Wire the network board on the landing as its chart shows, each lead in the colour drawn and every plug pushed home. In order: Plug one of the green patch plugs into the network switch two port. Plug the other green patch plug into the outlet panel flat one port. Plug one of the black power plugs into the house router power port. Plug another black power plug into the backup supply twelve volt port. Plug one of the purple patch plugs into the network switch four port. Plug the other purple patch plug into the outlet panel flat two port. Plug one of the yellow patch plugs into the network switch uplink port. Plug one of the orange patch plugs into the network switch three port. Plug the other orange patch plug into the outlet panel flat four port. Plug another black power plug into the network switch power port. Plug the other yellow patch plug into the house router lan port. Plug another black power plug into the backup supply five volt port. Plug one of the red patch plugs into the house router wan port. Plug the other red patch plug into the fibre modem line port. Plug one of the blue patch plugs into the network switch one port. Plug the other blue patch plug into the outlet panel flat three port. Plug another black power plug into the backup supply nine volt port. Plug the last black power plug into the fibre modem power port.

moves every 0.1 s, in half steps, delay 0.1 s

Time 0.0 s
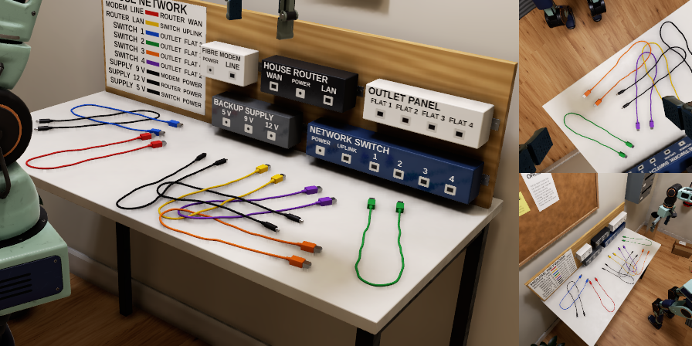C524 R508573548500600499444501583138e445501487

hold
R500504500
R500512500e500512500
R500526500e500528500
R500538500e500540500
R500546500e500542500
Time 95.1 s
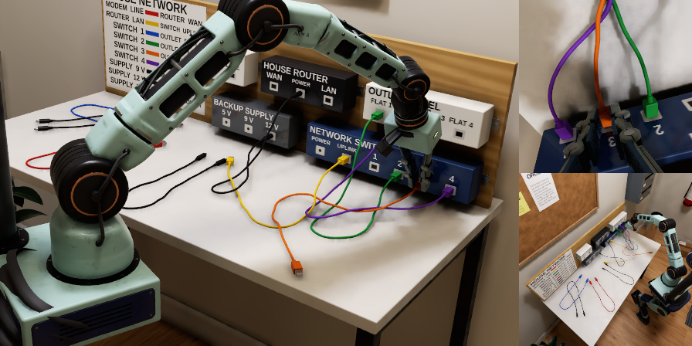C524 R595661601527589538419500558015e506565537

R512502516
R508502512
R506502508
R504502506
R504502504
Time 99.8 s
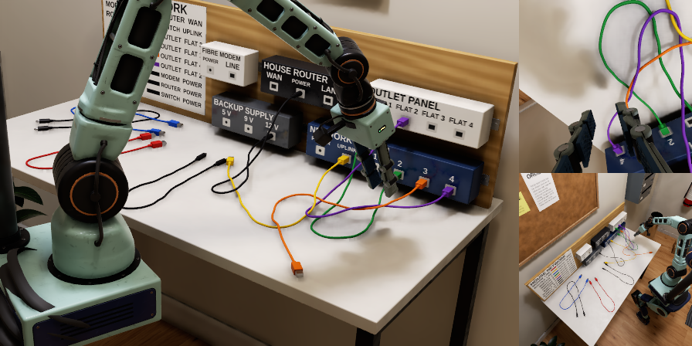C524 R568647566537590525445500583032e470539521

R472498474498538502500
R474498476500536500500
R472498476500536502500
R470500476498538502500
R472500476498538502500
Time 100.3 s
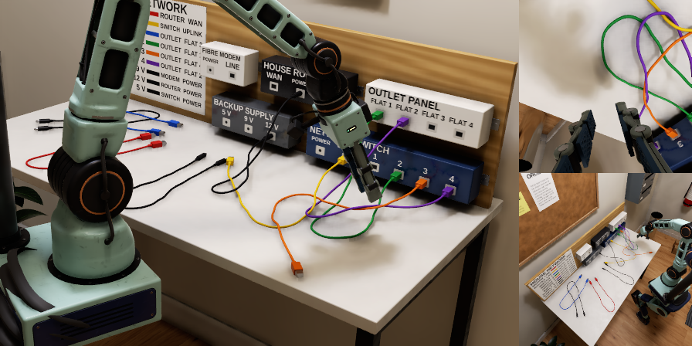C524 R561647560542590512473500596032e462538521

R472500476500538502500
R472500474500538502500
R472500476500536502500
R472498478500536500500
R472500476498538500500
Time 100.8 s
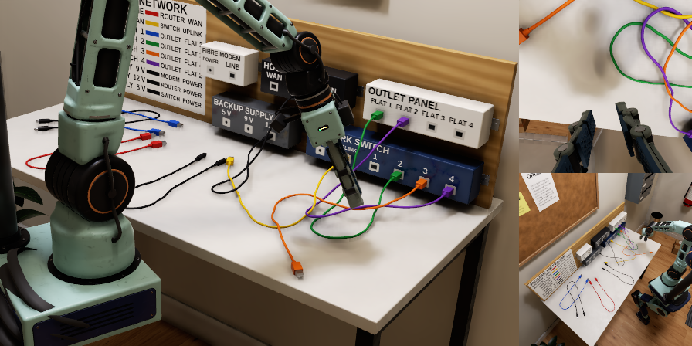C524 R553646552543590496511500599032e456536519

R472502476498538500500
R472502476500538502500
R472500478500536502500
R472502478500536502500
R472504478500538500500
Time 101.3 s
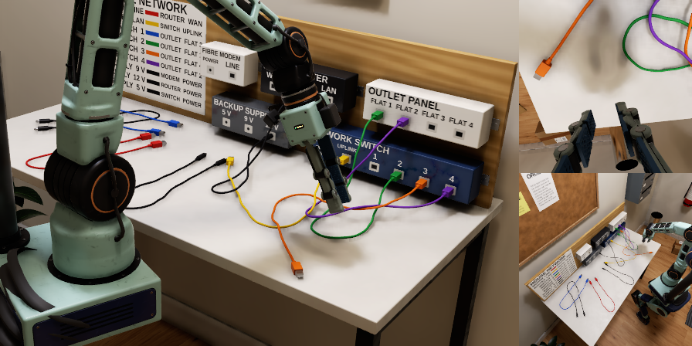C524 R545646546539590481544500590032e455536519

R472506476500538500500
R472506476500536502500
R472508478500536502500
R474510478500536502500
R474512478500536502500
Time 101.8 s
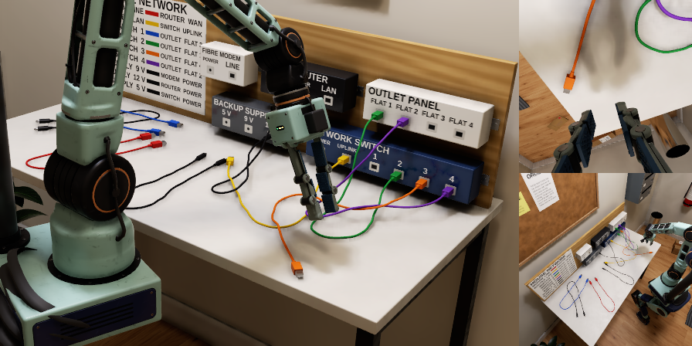C524 R537648539530590469572500569032e455536520

R476516478500536500500
R478520480500536500500
R480524482500538502500
R486526486500534502500
R490530490500530500500
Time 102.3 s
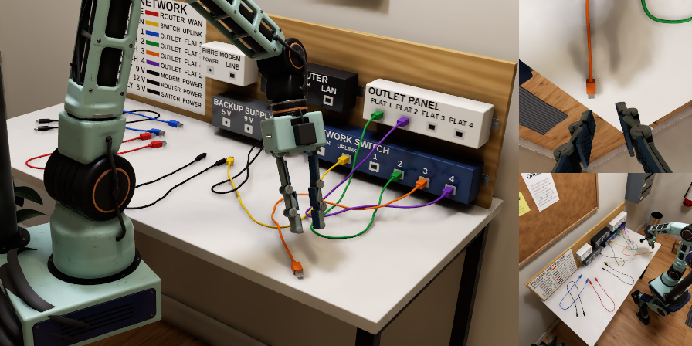C524 R532653534517591461592500540032e460538524

R494532494500526500500
R498530498500518500500
R500524500500512500500
hold
hold
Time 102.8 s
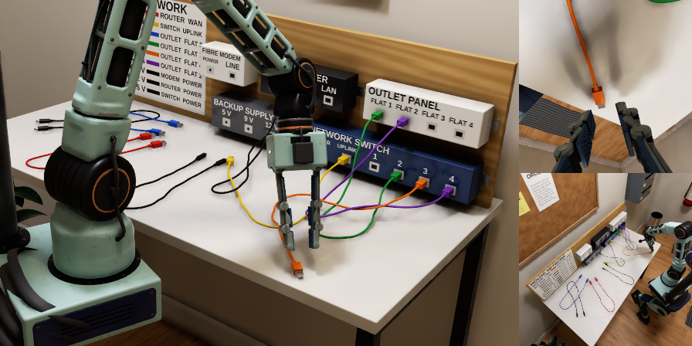C524 R530661532510591459597500522032e465540530

hold
R494516500500502500500
R490534500500504500500
R492542500
R496538500
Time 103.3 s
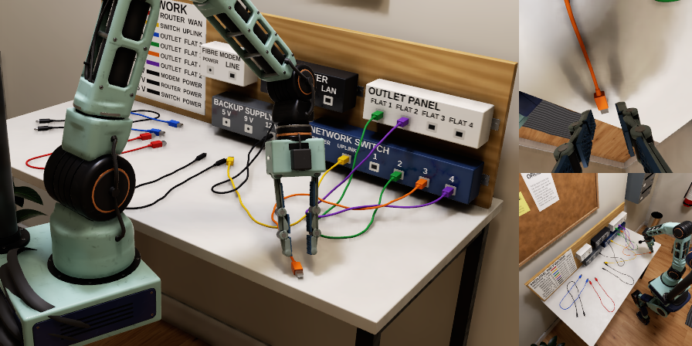C524 R529664532509591459598500521032e466540531

R500528500
R500518500
hold
hold
hold
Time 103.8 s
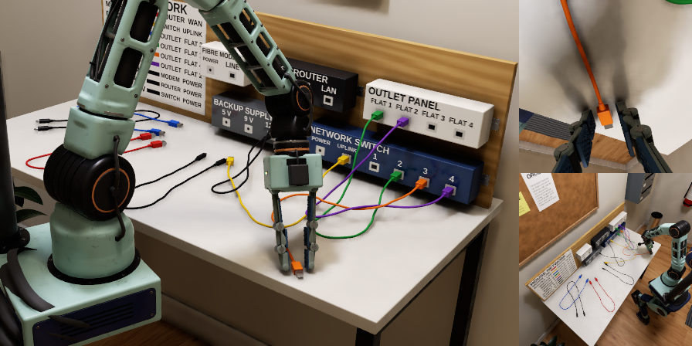C524 R529670532509591459598500521032e469542535

R500504500500500500490
R500504500500500500490
R500504500500500500490
R500504500500500500478
hold
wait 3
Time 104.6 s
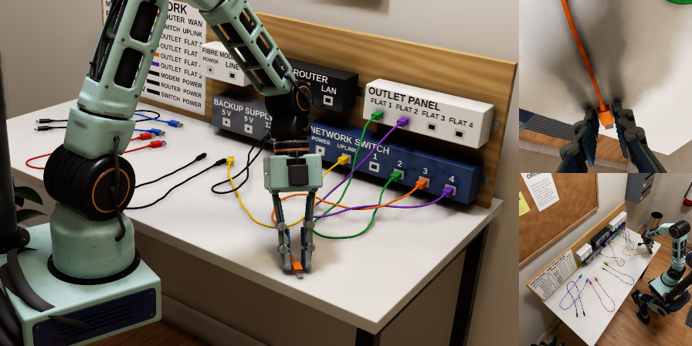C524 R529670533509590458598500521022e469542535

hold
hold
hold
hold
hold
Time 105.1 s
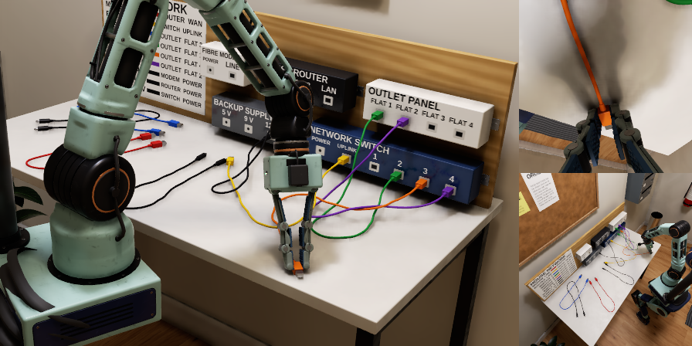C524 R529670533509590458598500521015e469542535

hold
R500482498
R502460500500496500500
R508444504502486500500
R514442508500476500500
R520446512498468500500
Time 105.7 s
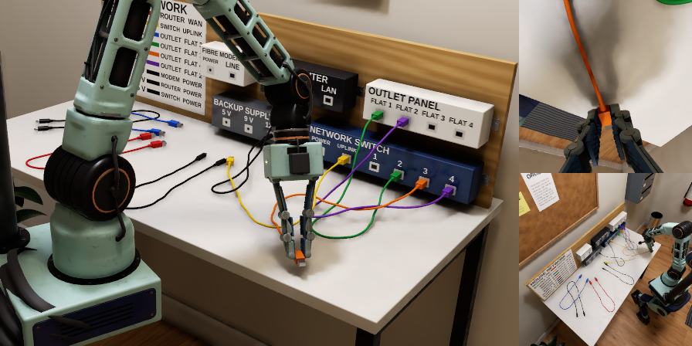C524 R530662533512591460596499528015e463539528

R524452516498464500500
R528458518500464500500
R534464518500464500500
R538468521500464500500
R540470523500464500500
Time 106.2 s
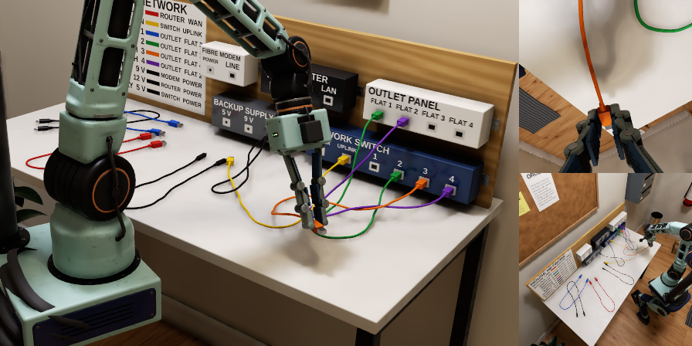C524 R538650538524591465581500558015e458537523

R540474525500464498500
R542478527500462498500
R544480525500464498500
R544480525500464498500
R544482525500464500500
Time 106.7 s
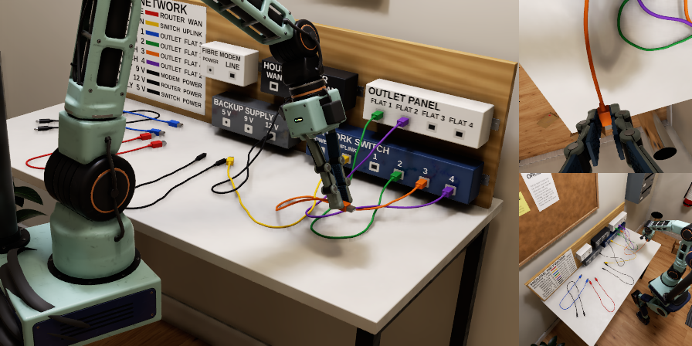C524 R549643544535590475557500582015e458537522

R546482525500464500500
R546482525500464498500
R544482525502462498500
R546482527502462498500
R546484527500464498500
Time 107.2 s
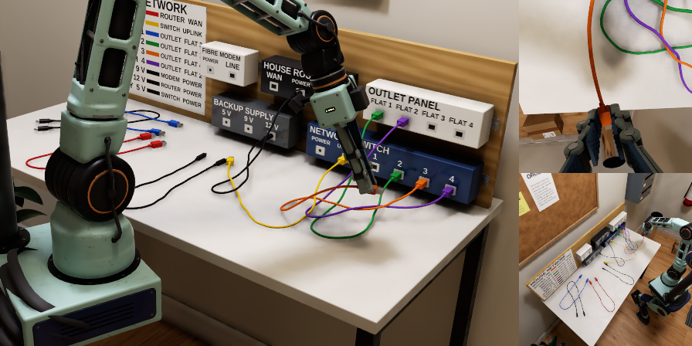C524 R561638551541590489526500597015e462538523

R546484527500464498500
R546482527500462498500
R546484527502462498500
R544486529502464498500
R544486531500464500500
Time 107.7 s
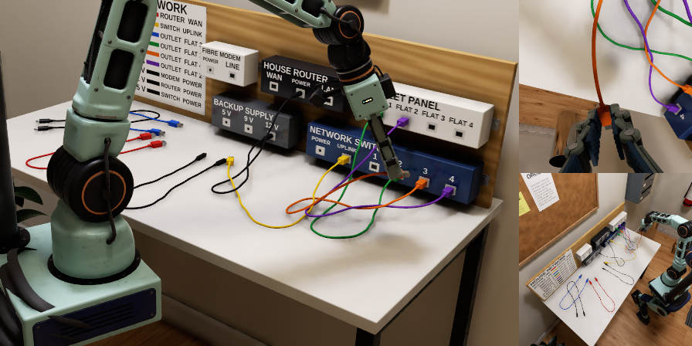C524 R574634559543590504491500600015e468539524

R544486533500462500500
R544490533502462498500
R542490533502462498500
R541490537500462498500
R541492537500464498500
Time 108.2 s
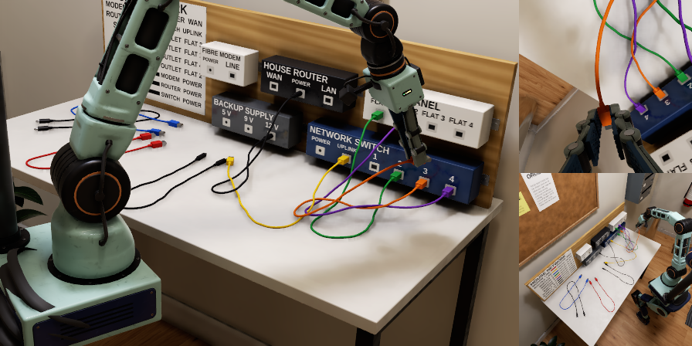C524 R584631567540590517461500592015e477543524

R539494537502464498500
R539494539502462498500
R539496541500462498500
R539498541500466500500
R539500545500468500500
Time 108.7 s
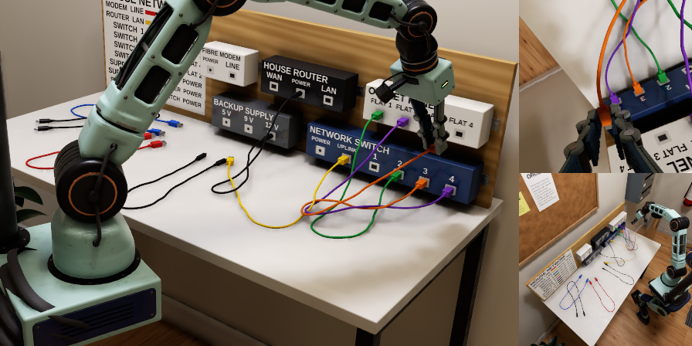C524 R596630578530590531429500570015e495553526

R537500545502474498500
R531502540502484498500
R524500534
R512500520
hold
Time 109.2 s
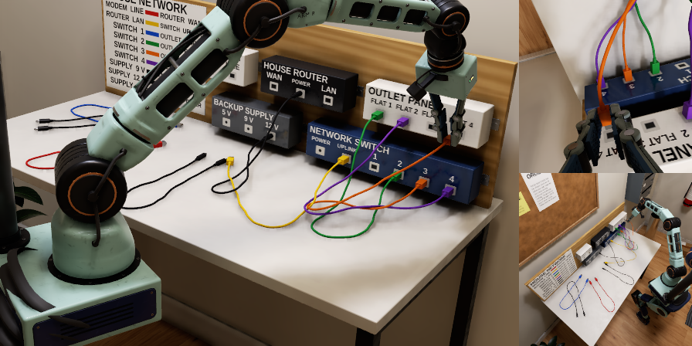C524 R604630589525590536419499558015e506562530

hold
hold
hold
R506500504
R512502506
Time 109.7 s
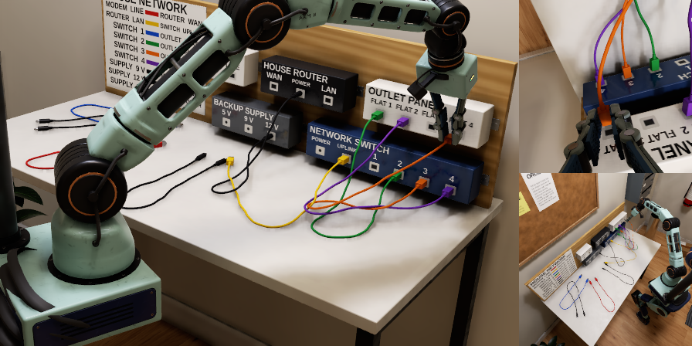C524 R605629589526590536419500558015e506563530

R512504508
R508500508
R506498508
R506500508
R506502508
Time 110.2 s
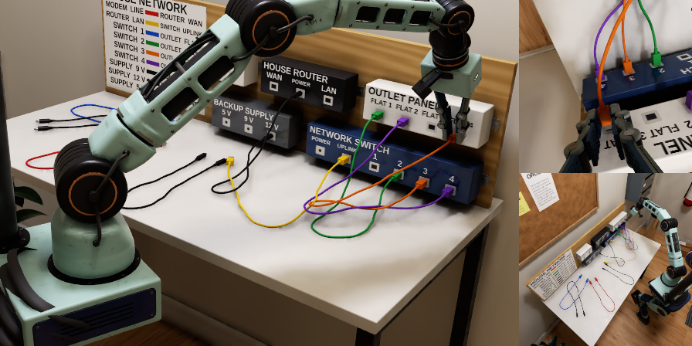C524 R607630591525590536419500558015e508566532

R506500508
hold
hold
hold
R508500510
R512500514
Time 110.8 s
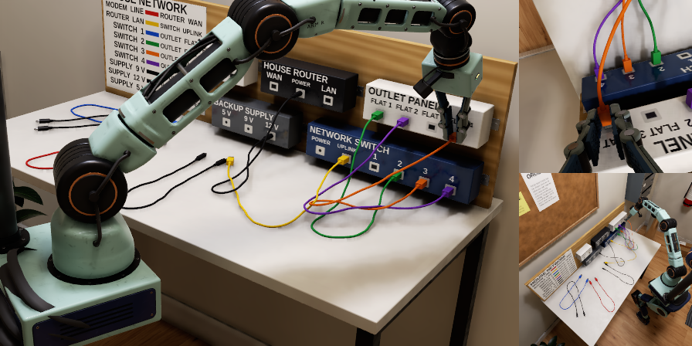C524 R608630592525590535419500558015e510567533

R512500516
R514502516
R514502518
R512502516
R510502512
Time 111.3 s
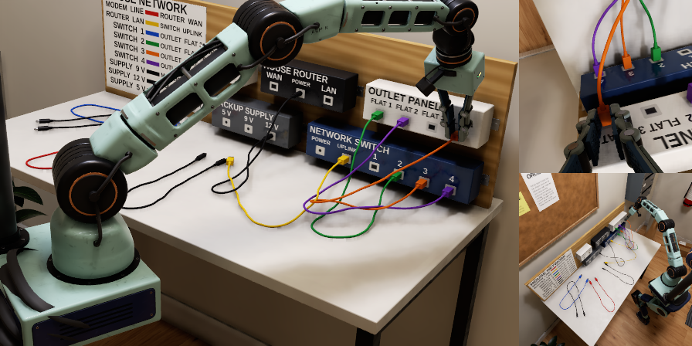C524 R609630594524591535419500558015e511570534

hold
R506502508
R502502504
R500502500
R498502498
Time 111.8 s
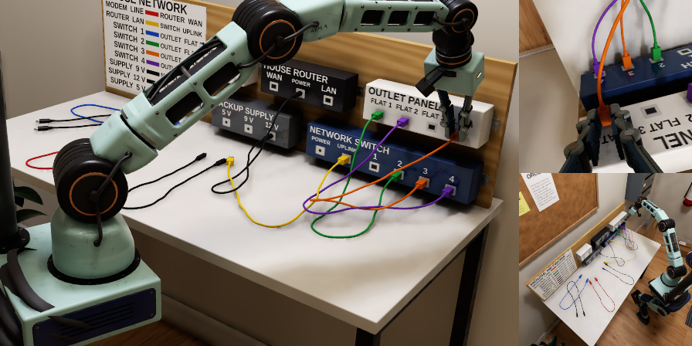C524 R609630594525590535419500559015e510569534

R498500496
hold
R498500498
hold
hold
R498500498500500500517
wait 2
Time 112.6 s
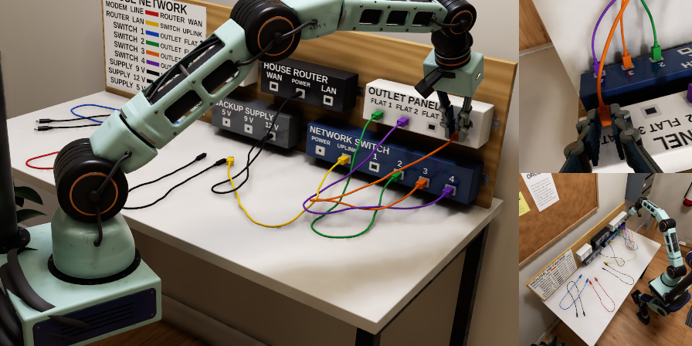C524 R609630593526590536419500559020e510568533

hold
hold
hold
R496492492
R488478482
R474464466
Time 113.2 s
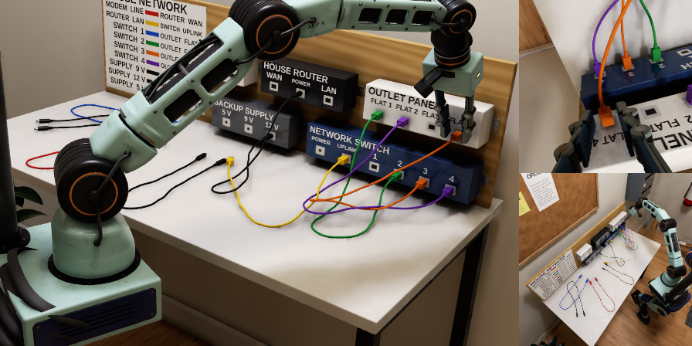C524 R608628591526590536419500559032e508565532

R463458449
R449464439
R435478437498498500500
R419490457
R406498495498498502500
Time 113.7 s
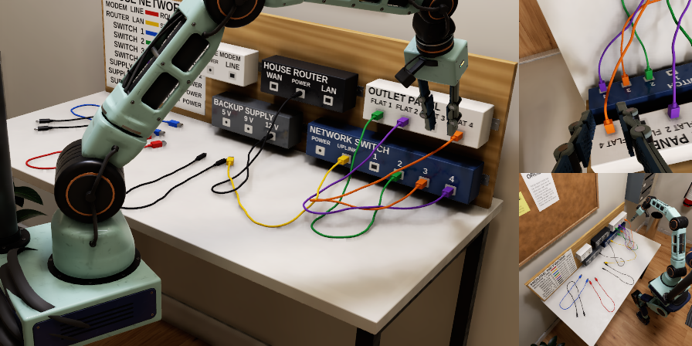C524 R592620577527589536419501558032e491549521

R404506531
R405508549498496502500
R409508553
R411508557500498502500
R413510559500498504500
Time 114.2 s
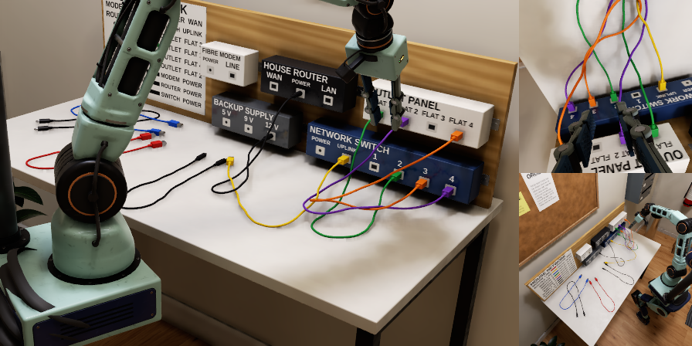C524 R566622589525590536417501556032e473541521

R415508559
R413508561500498502500
R413508559500496500500
R413510559
R413508559498498502500
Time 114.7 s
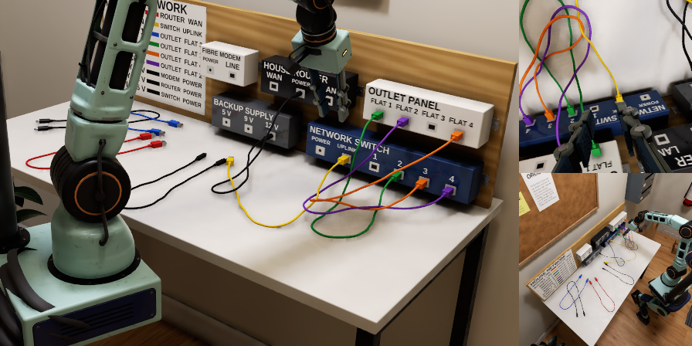C524 R543624605524590537416500555032e463538522

R411510559498498502500
R413510559
R415512559500498502500
R413516561500496502500
R413522559
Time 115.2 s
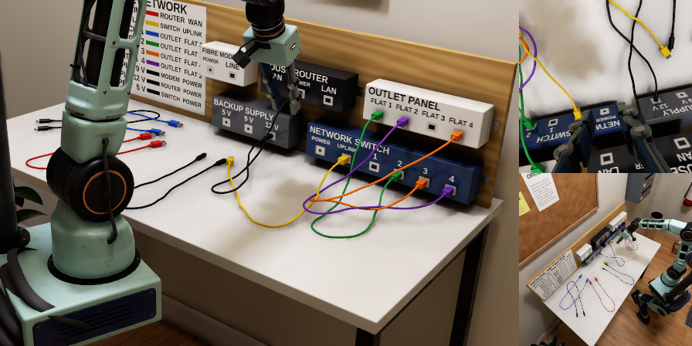C524 R519628622523590536415500553032e458537525

R415524557500498500500
R417528557
R417532557500498502500
R419538555500496502500
R421542553
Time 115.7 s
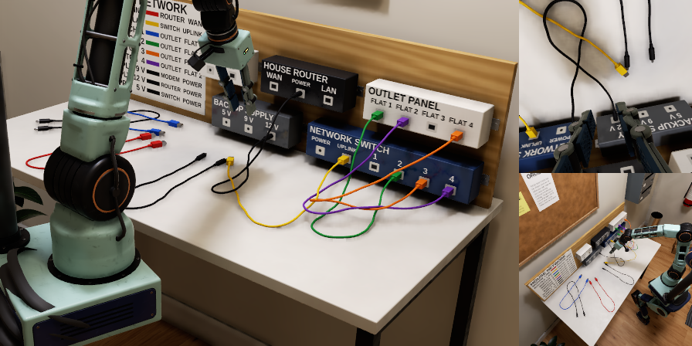C524 R496636637522591536414500551032e458539533

R425552551
R431560549500498500500
R441566541
R458570529502498500500
R474564516
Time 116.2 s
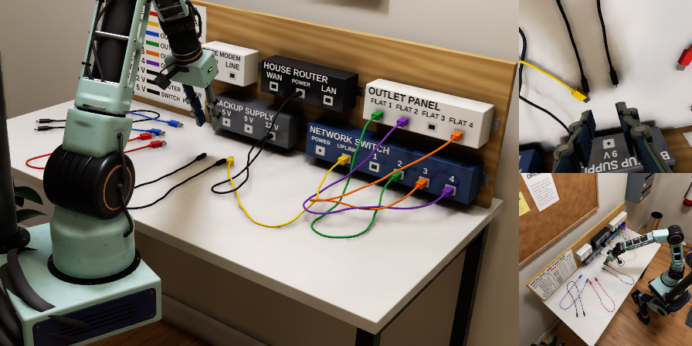C524 R479653649521591536413500550032e458545548

R490550506500498500500
R498532502
R500514500
R500502498
hold
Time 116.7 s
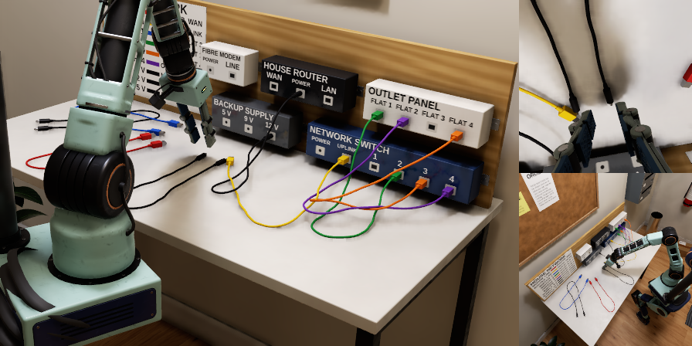C524 R477660650521591537413500549032e458547552

hold
R494518506
R490536510502498502500
R492544508
R498538502
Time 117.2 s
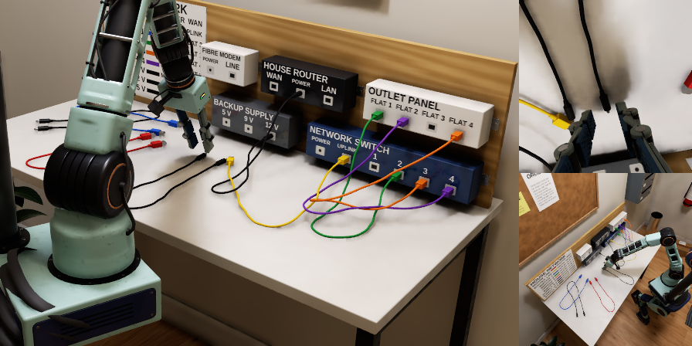C524 R476667651520591537413499548032e458549556

R498528500
R500516500
R500508500
hold
hold
R500502500500500500468
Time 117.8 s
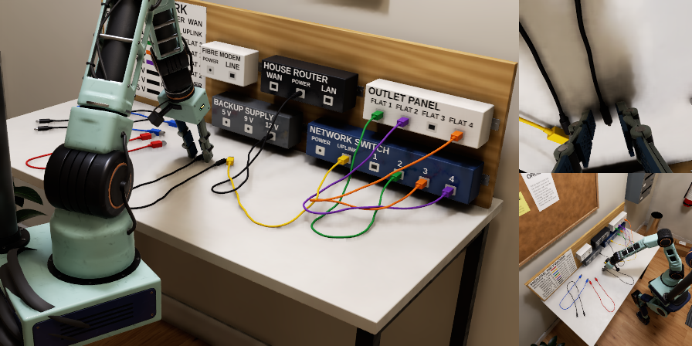C524 R476670651520591538412499548032e458550558

hold
hold
hold
hold
hold
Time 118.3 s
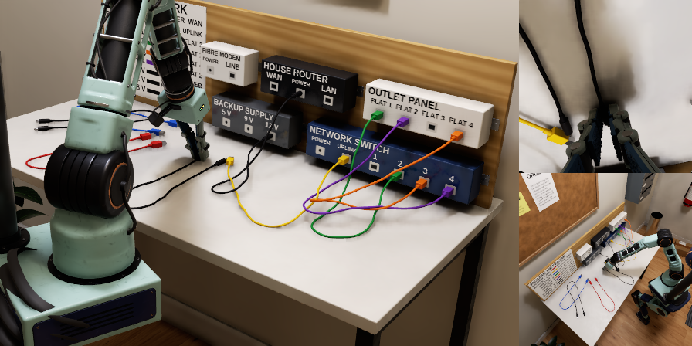C524 R476671651520591538412499548011e458550558

hold
hold
R500480500
R502458498
R508434488
